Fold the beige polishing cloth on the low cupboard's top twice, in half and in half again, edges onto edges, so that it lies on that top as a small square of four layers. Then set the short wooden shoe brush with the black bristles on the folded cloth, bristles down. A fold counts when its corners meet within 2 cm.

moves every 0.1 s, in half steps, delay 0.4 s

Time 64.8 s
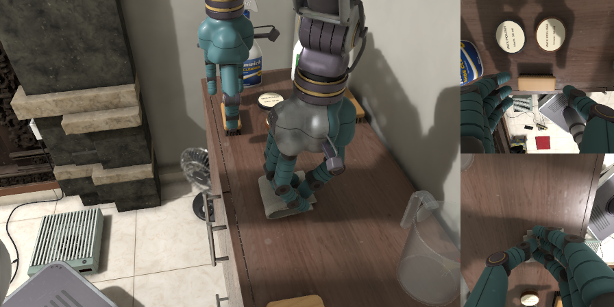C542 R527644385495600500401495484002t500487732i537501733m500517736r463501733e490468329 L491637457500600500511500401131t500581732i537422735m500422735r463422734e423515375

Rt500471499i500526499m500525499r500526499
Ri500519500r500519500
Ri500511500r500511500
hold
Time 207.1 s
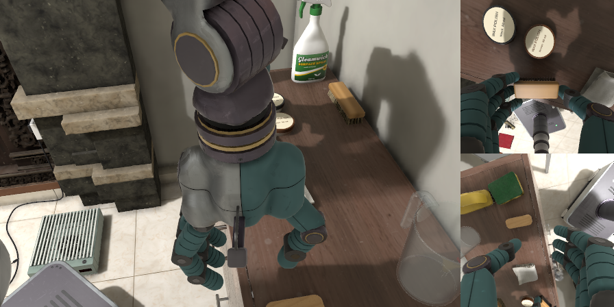C542 R501622333507600501400507505079t500445732i537553734m500552735r463553734e457430344 L499636439500600500549500413105t500566732i537445734m500433735r463448734e419491388

L535494419500480500500
L536494422501478498500
L534496421500480500500
L533494423499480497500
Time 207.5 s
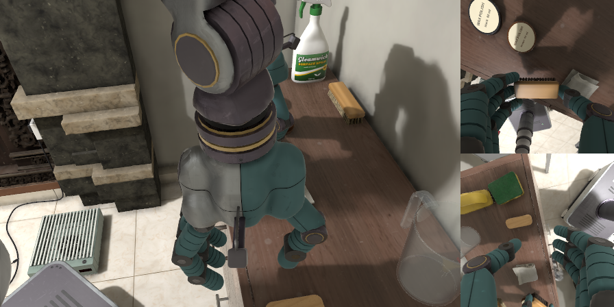C542 R501622333507600501400507505079t500445732i537553734m500552735r463553734e457430344 L506633423500600500562500421105t500566732i537445734m500433735r463448734e419491378

L530498426499480497500
L527502433499482497500e507542477
L520514450498490499500e506550490
L513524468e505548498
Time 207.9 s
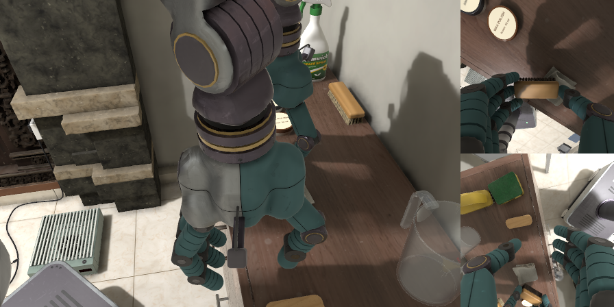C542 R501622333507600501400507505079t500445732i537553734m500552735r463553734e457430344 L514632406499600501574501433105t500566732i537445734m500433735r463448734e420496368

L504526484e503534508
L500520494e503524510
L501512498
L498512499
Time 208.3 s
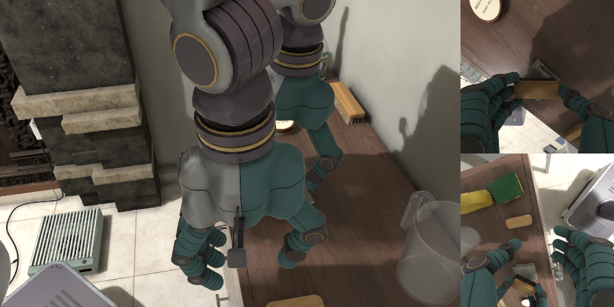C542 R501622333507600501400507505079t500445732i537553734m500552735r463553734e457430344 L520634393499600501581502441105t500566732i537445734m500433735r463448734e421504362

L496506499499500497500
hold
hold
hold
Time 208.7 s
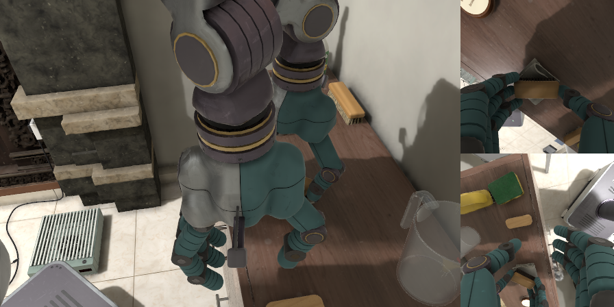C542 R501622333507600501400507505079t500445732i537553734m500552735r463553734e457430344 L521639391499600500581501441105t500566732i537445734m500433735r463448734e422509362

hold
hold
L497496503
hold
hold
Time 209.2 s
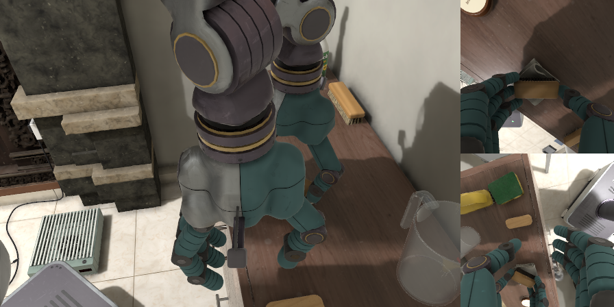C542 R501622333507600501400507505079t500445732i537553734m500552735r463553734e457430344 L521640391500600500581500441105t500566732i537445734m500433735r463448734e422509362

hold
L496496500t500491499i500501500m500511500
Lt500497500i500501500m500504500
Lt500501500i500499500m500499500r500499500
L496496499t500502500i500498500m500499500r500498500
Lt500502500i500497500m500499500r500497500
Lt500502500i500497500m500498500r500497500
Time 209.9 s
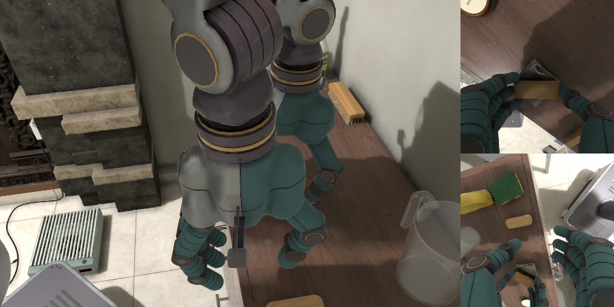C542 R501622333507600501400507505079t500445732i537553734m500552735r463553734e457430344 L521640392500600500581500441105t500566732i537445734m500432735r463448734e422509363

Lt500506500i500492500m500495500r500492500
Lt500511500i500484500m500489500r500482500
Lt500513500i500482500m500487500r500479500
Lt500508500m500492500
Li500494500m500498500r500492500
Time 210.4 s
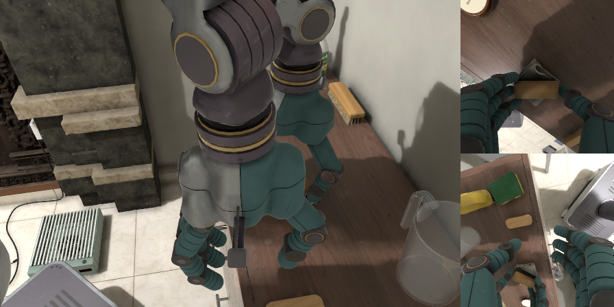C542 R501622333507600501400507505079t500445732i537553734m500552735r463553734e457430344 L521640391500600500581500441109t500568732i537442734m500430735r463446734e422509362

Lm500503500
Lm500504500
Lm500504500
hold
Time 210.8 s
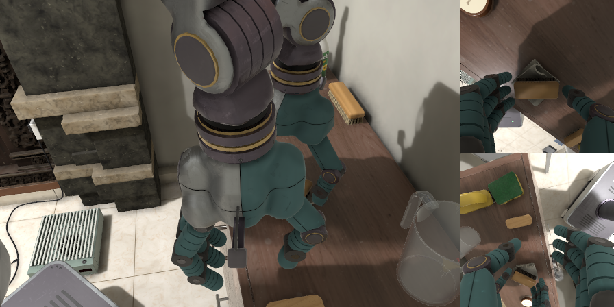C542 R501622333507600501400507505079t500445732i537553734m500552735r463553734e457430344 L521640391500600500581500441134t500580732i537425734m500418735r463425734e422509362

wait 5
Le503506520
Le502500527
L496488500
L498470499
L496456499
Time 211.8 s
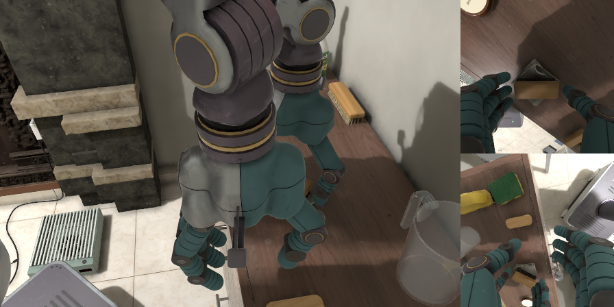C542 R501622333507600501400507505079t500445732i537553734m500552735r463553734e457430344 L521640391500600500581500441130t500580732i537423734m500422735r463423734e422509362

L491446501
L482446508
L461452517
L442454526e484432502
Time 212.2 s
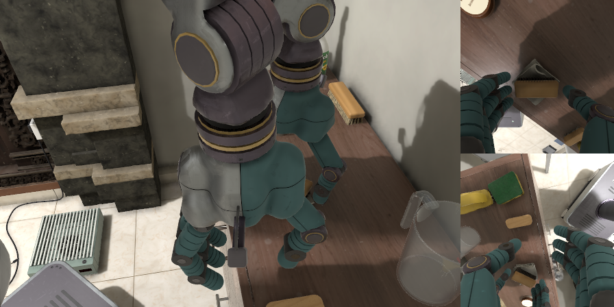C542 R501622333507600501400507505079t500445732i537553734m500552735r463553734e457430344 L521638392500600500581500441130t500580732i537423734m500422735r463423734e422505365

L426454533e478416517
L421454535e474418522
L419456536e474428516
L419458536e474438511
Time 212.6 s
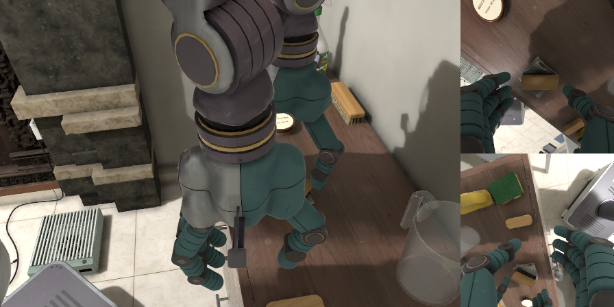C542 R501622333507600501400507505079t500445732i537553734m500552735r463553734e457430344 L517628393501600500581499441130t500580732i537423734m500422735r463423734e419493363

L423458536
L431462532
L446472526
L465480518
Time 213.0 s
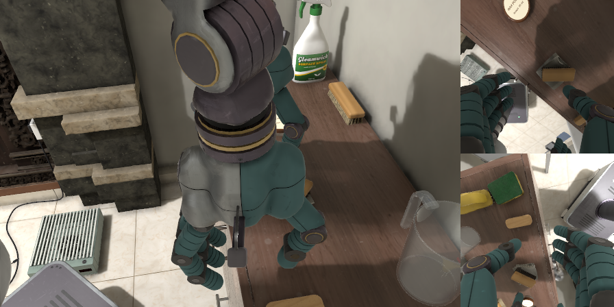C542 R501622333507600501400507505079t500445732i537553734m500552735r463553734e457430345 L502620401502600499581498441130t500580732i537423734m500422735r463423734e412471365

R498496499 L484490508
L495496502
hold
hold
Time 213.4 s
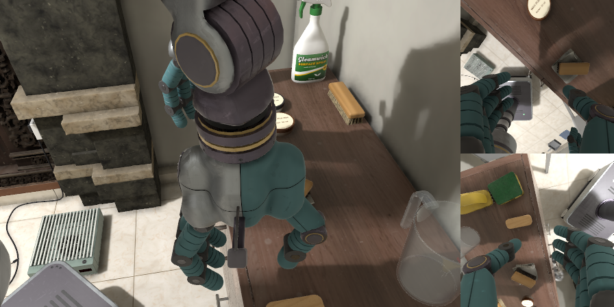C542 R501622333507600501400507505079t500445732i537553734m500552735r463553734e457430345 L488613407503600499581498441130t500580732i537423734m500422735r463422734e405458368

hold
hold
hold
hold
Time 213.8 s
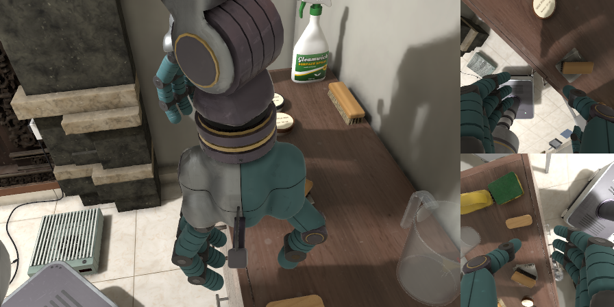C542 R501622333507600501400507505079t500445732i537553734m500552735r463553734e457430344 L485612409501600500581499441130t500580732i537423734m500422735r463422734e405457368

hold
hold
hold
hold
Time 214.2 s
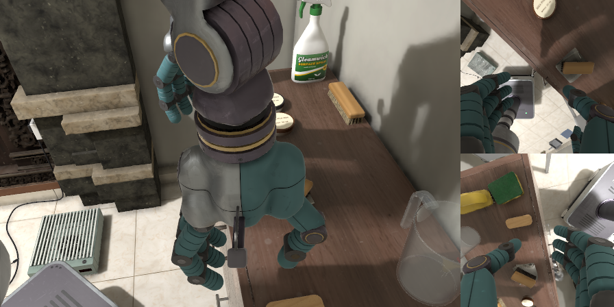C542 R501622333507600501400507505079t500445732i537553734m500552735r463553734e457430344 L485612409500600500581500441130t500580732i537423734m500422735r463422734e405458368

hold
hold
hold
hold
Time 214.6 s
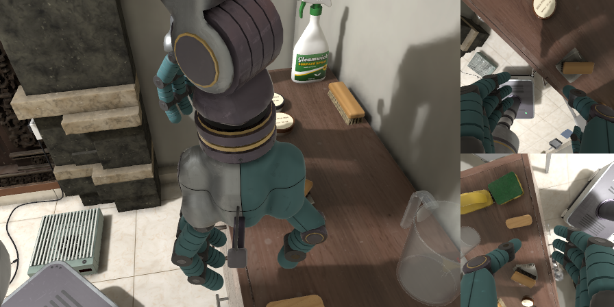C542 R501622333507600501400507505079t500445732i537553734m500552735r463553734e457430344 L485612409500600500581500441130t500580732i537423734m500422735r463422734e405458368

done
